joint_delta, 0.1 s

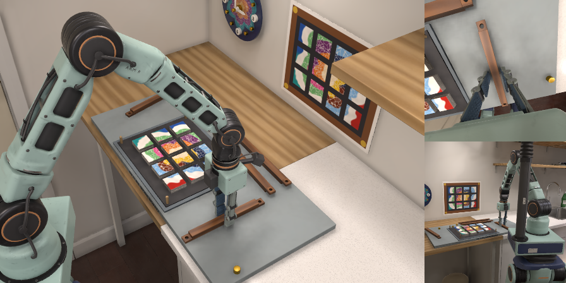R joints -27 31 -13 111 10 39 -16, 469 133 46, 0 0 -100, 41 -91 0, 31. Torso joints 419. Base. Camera 324 -676 1000, 11 75 -65, 99 -14 0

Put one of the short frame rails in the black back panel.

R500500500500500500500482
